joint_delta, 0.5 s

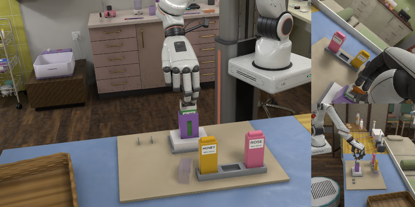R joints 81 22 95 -122 -60 112, 281 -572 1010, 0 0 -100, 94 -35 0, 15, tips 20 46 177, 33 83 178, 9 83 178, -15 61 81, -32 59 73. Torso joints 517. Base. Camera 1193 -1130 1516, -81 39 -44, 46 88 -7

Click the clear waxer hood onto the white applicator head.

R464505456533573523536t501481500i500522500m500522500r500498508l502497510 B500500500
